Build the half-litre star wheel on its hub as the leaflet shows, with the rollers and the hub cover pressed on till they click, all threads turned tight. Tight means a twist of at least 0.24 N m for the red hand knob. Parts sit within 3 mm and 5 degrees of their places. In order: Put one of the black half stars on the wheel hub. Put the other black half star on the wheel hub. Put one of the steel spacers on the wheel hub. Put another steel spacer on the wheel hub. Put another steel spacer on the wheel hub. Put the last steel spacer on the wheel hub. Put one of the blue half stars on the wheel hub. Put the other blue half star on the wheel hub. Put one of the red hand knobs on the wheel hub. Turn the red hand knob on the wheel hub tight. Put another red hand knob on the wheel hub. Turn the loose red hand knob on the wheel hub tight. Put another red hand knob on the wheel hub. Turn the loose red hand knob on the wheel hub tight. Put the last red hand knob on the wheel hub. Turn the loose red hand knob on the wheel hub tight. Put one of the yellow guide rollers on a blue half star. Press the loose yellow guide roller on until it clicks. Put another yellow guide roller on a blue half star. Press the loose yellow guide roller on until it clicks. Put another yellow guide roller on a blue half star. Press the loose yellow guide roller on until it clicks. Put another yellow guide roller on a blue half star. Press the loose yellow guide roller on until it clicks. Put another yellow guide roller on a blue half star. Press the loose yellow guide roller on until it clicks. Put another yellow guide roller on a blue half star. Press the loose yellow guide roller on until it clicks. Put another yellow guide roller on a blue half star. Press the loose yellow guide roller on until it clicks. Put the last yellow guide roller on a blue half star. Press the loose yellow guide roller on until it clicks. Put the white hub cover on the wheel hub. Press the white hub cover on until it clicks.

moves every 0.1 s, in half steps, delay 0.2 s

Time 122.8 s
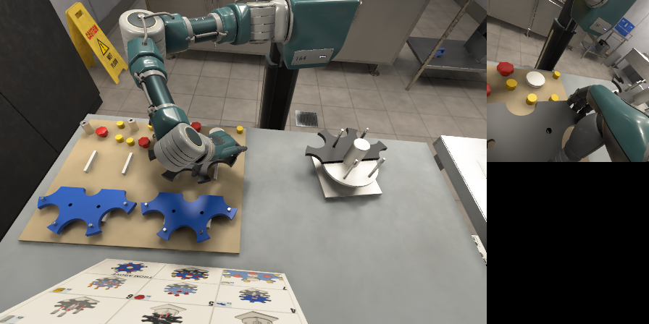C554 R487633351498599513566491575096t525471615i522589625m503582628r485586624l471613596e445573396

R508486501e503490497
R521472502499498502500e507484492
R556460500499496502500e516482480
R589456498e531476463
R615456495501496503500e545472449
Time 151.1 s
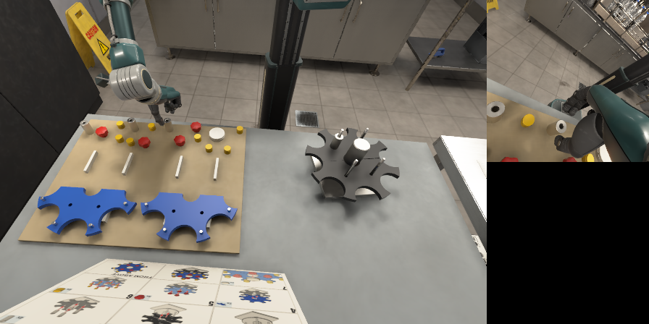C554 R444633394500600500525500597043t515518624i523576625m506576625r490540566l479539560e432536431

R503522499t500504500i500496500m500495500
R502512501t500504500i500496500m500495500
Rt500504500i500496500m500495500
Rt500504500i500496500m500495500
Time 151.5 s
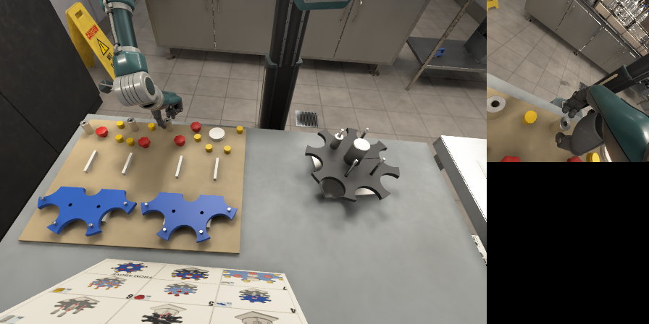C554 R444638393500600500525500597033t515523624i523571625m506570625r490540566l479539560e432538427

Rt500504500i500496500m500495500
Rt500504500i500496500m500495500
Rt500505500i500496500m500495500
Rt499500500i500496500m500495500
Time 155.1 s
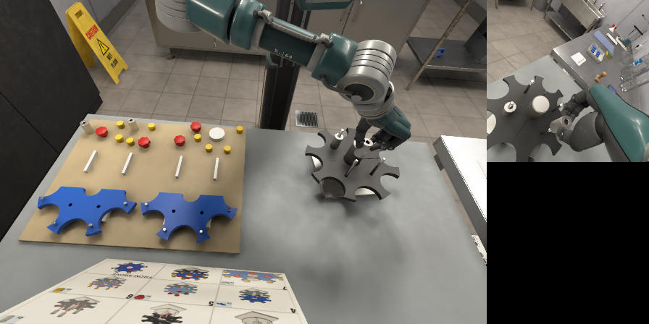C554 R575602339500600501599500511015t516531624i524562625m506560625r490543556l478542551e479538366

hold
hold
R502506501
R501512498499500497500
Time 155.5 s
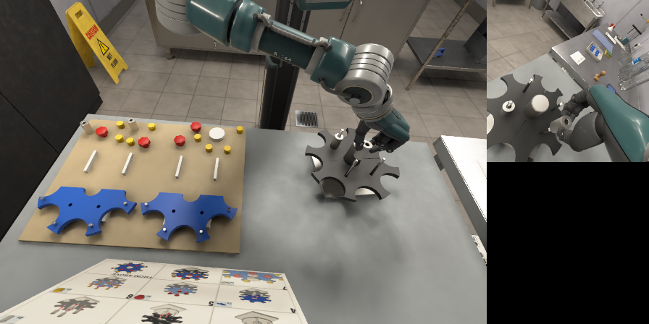C554 R575603339500600500600500510015t516531624i524562625m506560625r490543556l478542551e479538366

R500512500
R500508500
R501508503
R503510503
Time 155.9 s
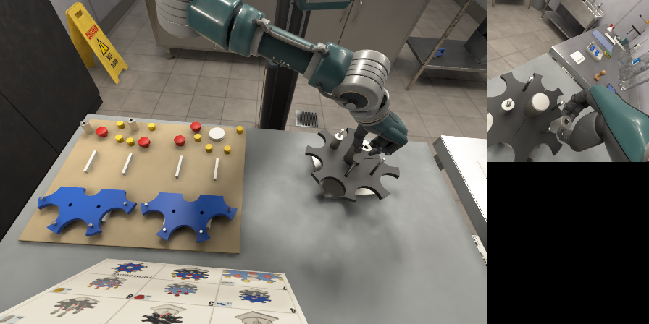C554 R575605338501600500599499510015t516531624i524562625m506560625r490543556l478542551e478540366

R503510503
R501510503
R501510503
R501510503
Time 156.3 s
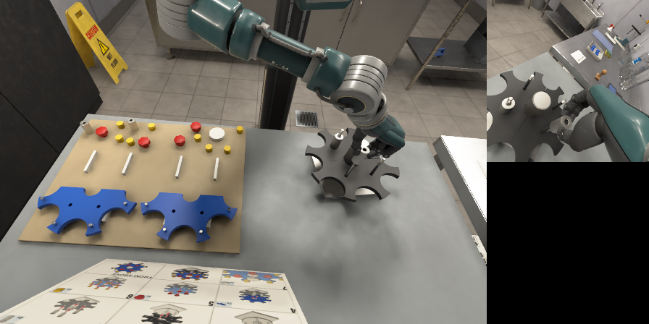C554 R575607338501600500599499510015t516531624i524562625m506560625r490543556l478542551e479541366

R501508503
R501508503
R501508503t500518494m500491496
R501508503
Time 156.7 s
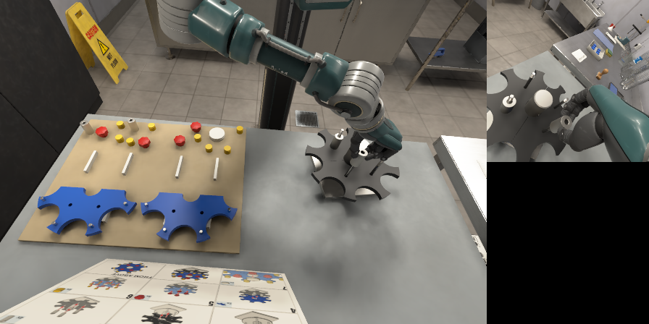C554 R575610338501600500599499510015t516531624i524562625m506560625r490543556l478542551e479543366

R503504503
hold
hold
R501498503
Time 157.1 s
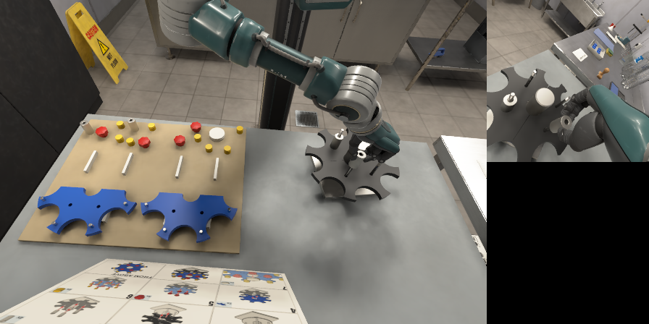C554 R575611338501600500599499510015t515531624i524562625m506560625r490543556l478542551e479543366

hold
hold
hold
R499498502
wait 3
R501512503
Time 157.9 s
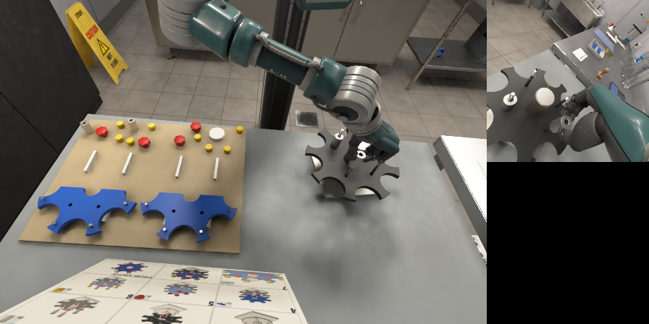C554 R574611338501600500599499510015t515531624i524562625m507560626r490543556l478542551e479543366

R501526503e508508497
R501538503
R501538503
R501536503
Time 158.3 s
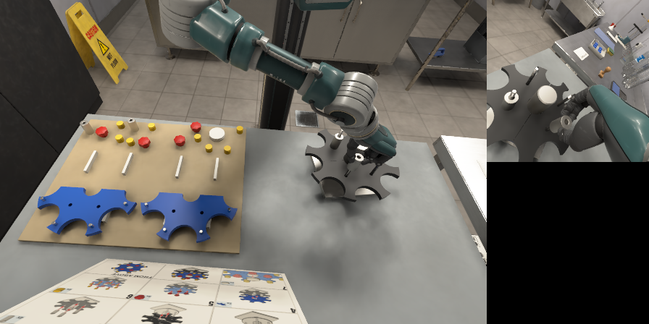C554 R574615338501600500599499510015t515531624i524562625m507560626r490543556l478542551e479544366

R501530503
R501522503
R501516503
R502510501
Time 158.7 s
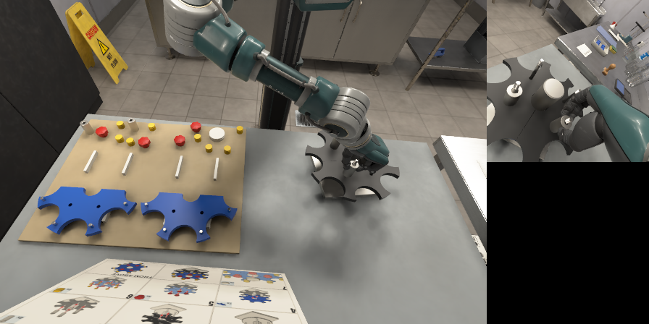C554 R574622338501600500599499510015t515531624i524562625m507560626r490543556l478542551e480548366

R502506501
R501504503
R501502503
hold
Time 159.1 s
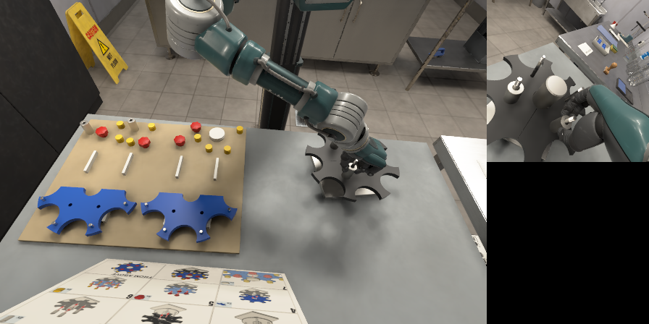C554 R574624338502600500599498510015t515531624i524562625m507560625r490543556l478542551e481550366

hold
Rt500509497i499495498m500495498
R501500503t499500500i500499500m500499500
Rt500499500i500501500m500501500
R501498503t500499500i500502500m500502500
R501484503t500499500i500502500m500502500
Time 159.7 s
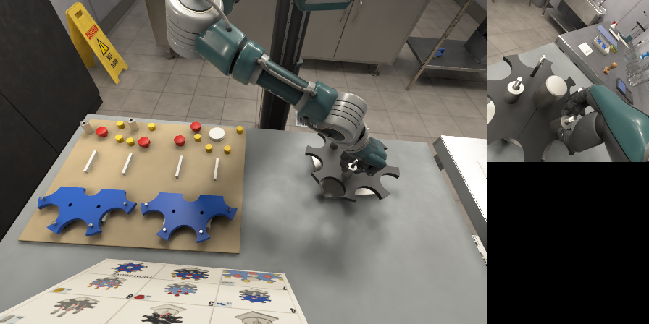C554 R574624338502600500599498510016t515530624i524563625m507560626r490543556l478542551e481550366

R500464504t500498500i500503500m500503500
R499436504t500492500i500508500m500511500r500499504l500499503e489464500
R493418508t500489500i500511500m500514500
R468422516500496500500i500508500r500498507l501498506
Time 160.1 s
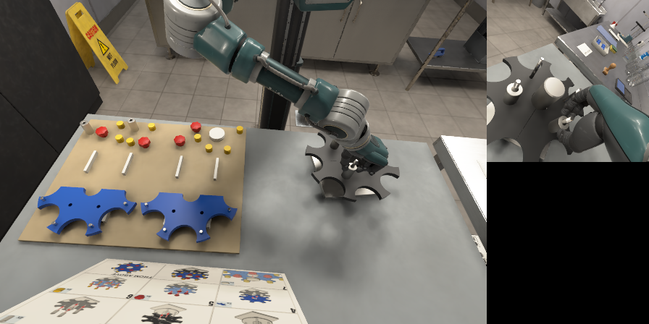C554 R574621338501600500600499510021t515528624i524566625m507563626r490543556l478542551e480548366

R439444524500494500500i500504500
R404468534500490500500r500501503l500500503
R381488542502488501500r500500502l500500502e408492565
R370502549502488501500r500500502l500500502
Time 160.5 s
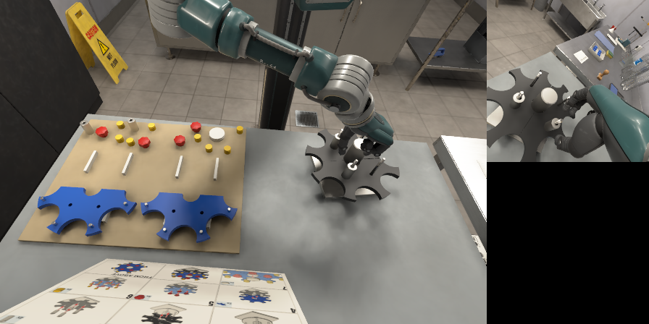C554 R568606341502600500599498512043t515518624i524576625m507576626r490541563l479539557e472541370

R368510548501488503500
R368516548501486503500r500499501
R368518548502486501500r500499501
R368520548502486501500
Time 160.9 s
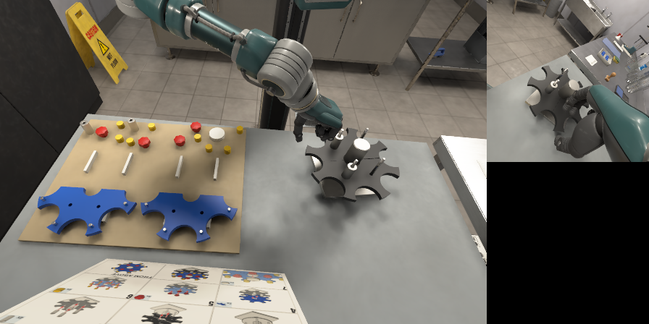C554 R541606350501600500598499520044t515517624i524576625m507577626r490541565l479539559e453540386

R366522547499488502500
R368522548499488502500
R368524548502486501500
R369524546502486501500
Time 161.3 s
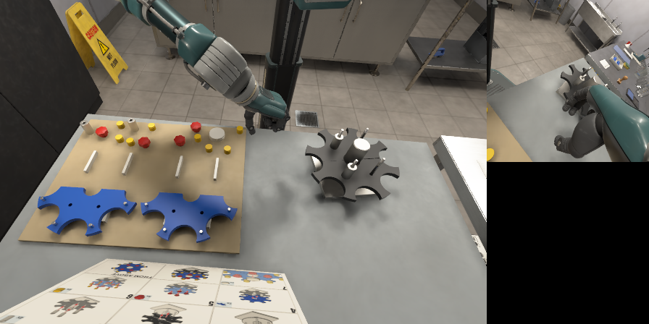C554 R514609359501600500596499529044t515517624i524576625m507577626r490540566l479540559e439540406

R368526543501488503500
R369526546499488502500
R369526546499486502500e489490556
R369526546499486502500
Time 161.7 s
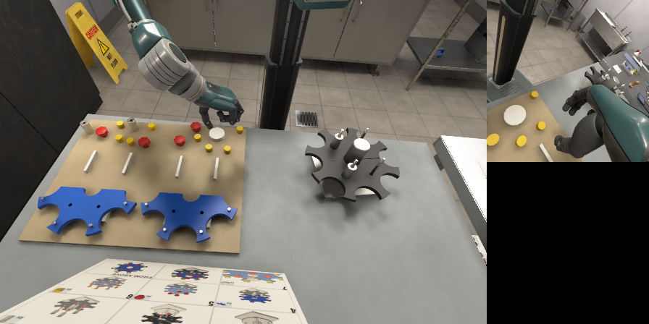C554 R486614369501600500593499538044t515517624i524576625m507577626r490540566l479540559e433537423

R369526546501488503500
R369526546501488503500
R369528546499488502500
R371530547499486502500
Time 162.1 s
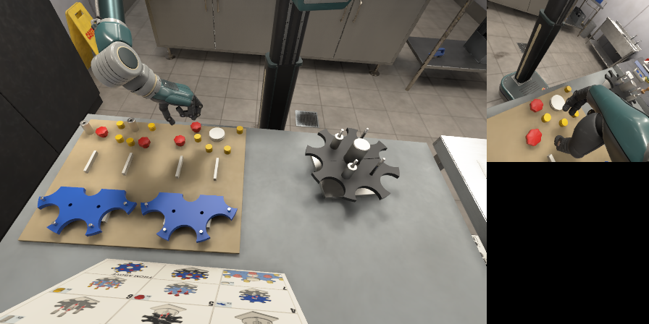C554 R458620378501600500589500546044t515517624i524576625m507577626r490540566l479540559e431535434

R373532546499486502500
R384534539501488503500
R402534533501490503500
R436534522
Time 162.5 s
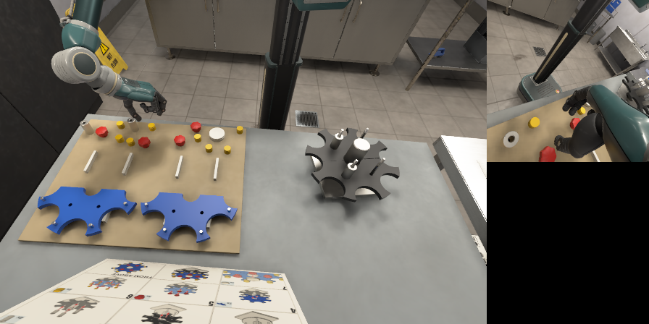C554 R431626387501600500584500554044t515517624i524576625m507577626r490540566l479540559e431534435

R468528511499496502500
R492518503
hold
R504500501
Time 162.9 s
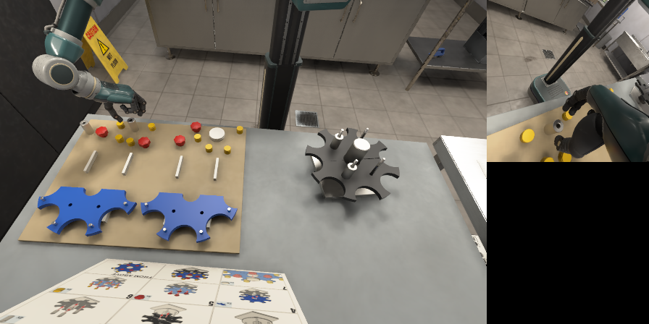C554 R415633393500600500581500558044t515517624i524576625m507577626r490540566l479540559e432537430

hold
hold
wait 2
R506500502
hold
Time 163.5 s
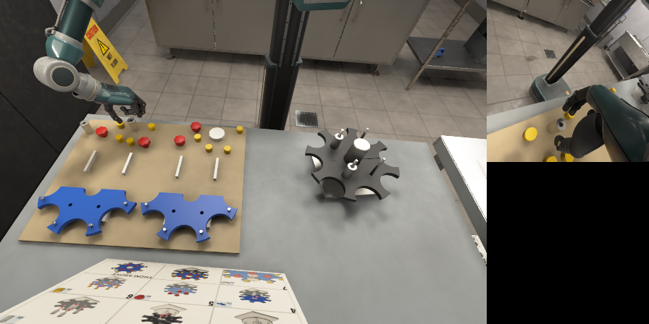C554 R415633393500600500581500558044t515517624i524576625m507577626r490540566l479540559e432537429

R504498501
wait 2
R501508503t500505500i500495500m500494499
R500518504
R502522505t500505500i500495500m500494500
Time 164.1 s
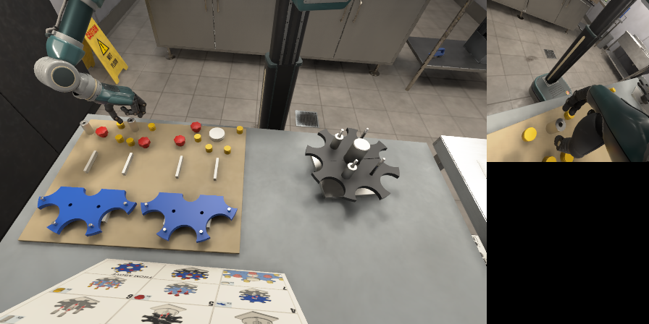C554 R415633392500600500581500558044t515517624i524576625m507577626r490540566l479540559e432537429

R502518505t500504500i500495500m500495500
R503510503t500504500i500495500m500495500
Rt500504500i500495500m500495500
Rt500504500i500495500m500495500
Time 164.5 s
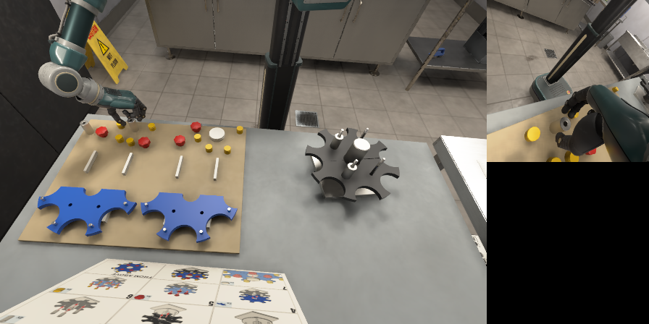C554 R415638393500600500581500558032t515523624i524570625m507569625r490540566l479540559e432539427

Rt500504500i500495500m500495500
Rt500505500i500495500m500495500
Rt500505500i500495500m500495500
Rt500499500i500495500m499500500
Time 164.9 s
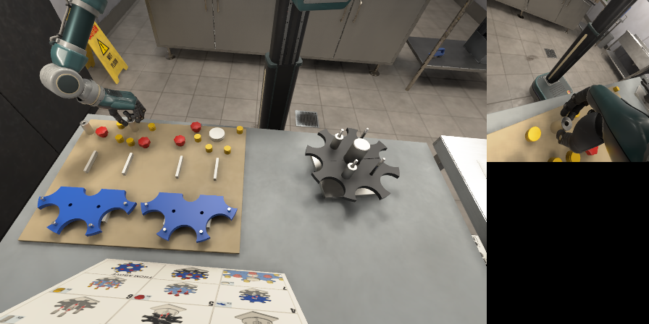C554 R415638393500600500581500558021t515528624i524563626m507563625r490540566l479540559e432539427

Ri500494500
Rt500510498i499497499m499495498r500500499
R502496501t501519495i498495498m500491497r500500497l500500498
R502482501t501516496i499497498m500493498l501500497
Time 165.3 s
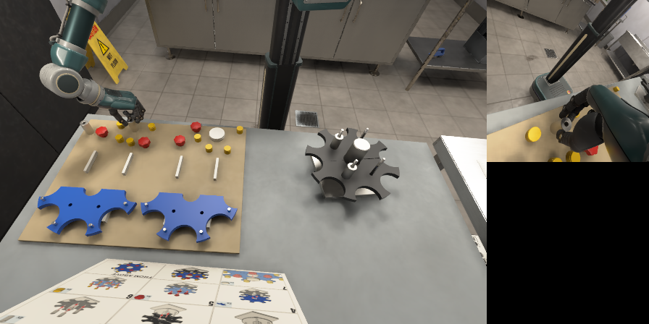C554 R415638393500600500581500558018t515527625i524558626m506562626r490540566l479540559e432539427

R506466500t501515496i499494498m500492497r500500497
R529450496500498500500i499493497m500491496r500500497l501501498
R556440487500496500500t501516495r500500497l500500498
R593442476500494500500t502518494i498492497m499490495r500500497l500500498
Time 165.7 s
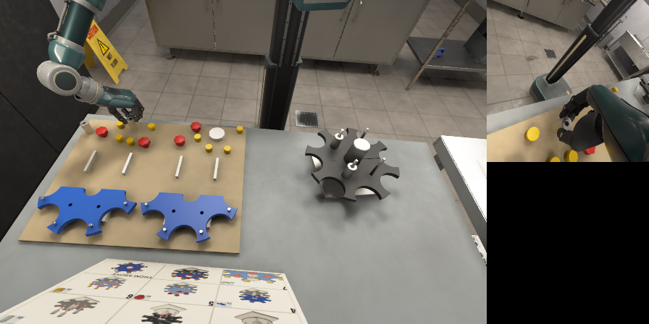C554 R415635393500600500581500558015t515530625i524559626m506562626r490540563l479540557e432537428

R620452467500494500500t502520493i498492497m499489495r500500497l500500498
R636460464500492500500t502521493i498491497l500501498
R637466461500492500500m500489495r500501498l500501498
R639468461501492498500l500501498
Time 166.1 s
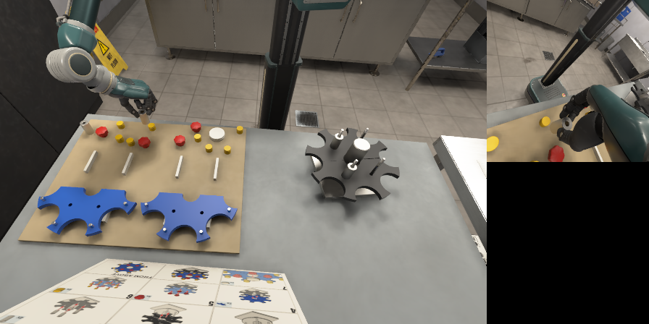C554 R432624388499600500579501561014t516530624i524559625m506561626r490540559l479540554e431533435

R639472461501492498500
R641472462501492498500t501520493r499501499l500501499
R641474462500492500500
R641474462498492499500
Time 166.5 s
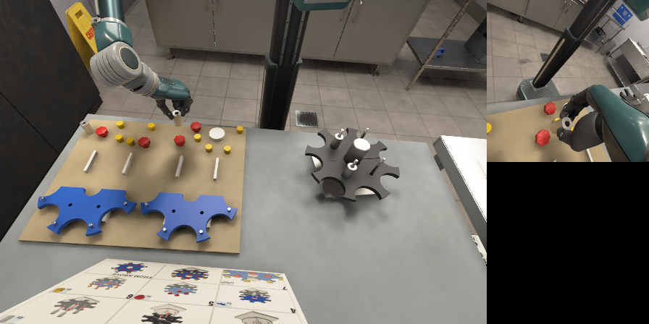C554 R461618380499600500575501566014t516531624i524559625m506561626r491541558l478541552e432535431

R641474462498492499500r500501499
R641474462501492498500e534526406
R641476462501490498500e546522398
R639474461498490499500e554520399
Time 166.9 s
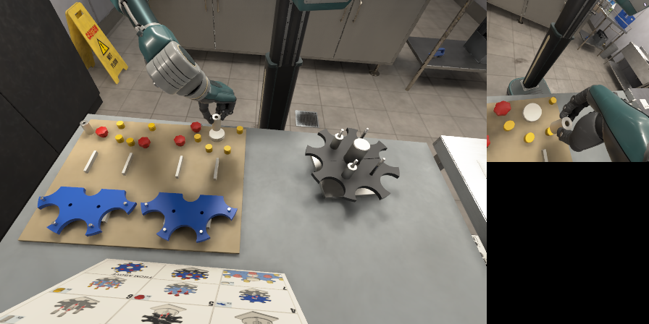C554 R493612370499600500570501571014t516531624i524559625m506561626r490542556l478542551e437543410

R640476464500492500500e565520398
R638476463500492500500e578518397
R640478464498492499500e590512400
R640478464498492499500
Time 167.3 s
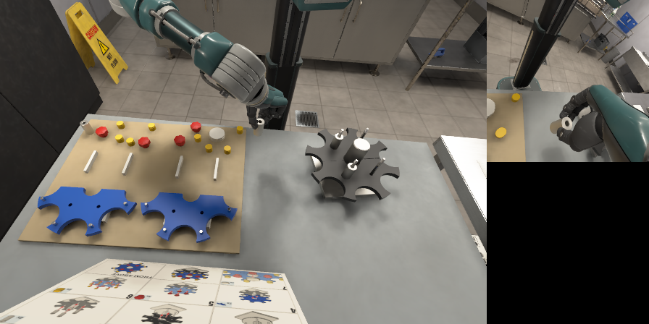C554 R522608362499600501566500575014t516531624i524559625m506561626r490542556l478542551e451547388

R640478464498492499500
R640478464498492499500
R641480462498492499500e625502432
R641480462498492499500e634494440
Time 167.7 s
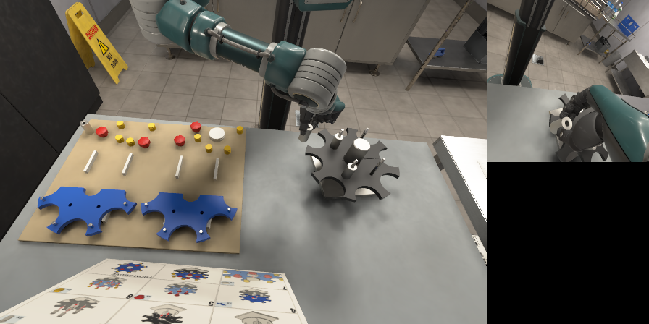C554 R547604354499600500562500579014t516531624i524559625m506561626r490542556l478542551e468548373

R638482465501490498500e638492452
R625488469499492497500
R607496473498494499500
R571508482498496499500
